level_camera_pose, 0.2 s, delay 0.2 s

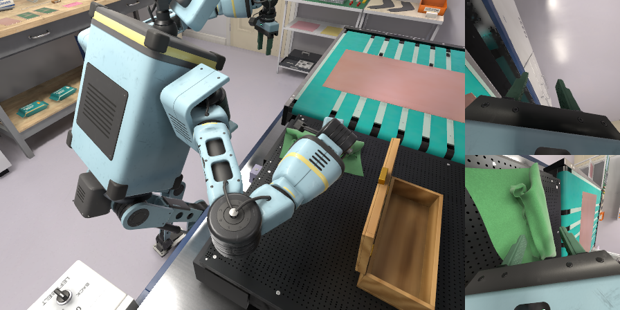R 285 532 624, 23 65 73, 19 -76 62, 66. L 142 484 1179, -1 100 1, -48 -2 88, 56. Base. Camera 594, 0 69 72, 100 -1 0
R571633406523565573519424562066 L536621545499600501452498588056 B500500500

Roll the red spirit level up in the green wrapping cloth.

R573636411512592538527460588088
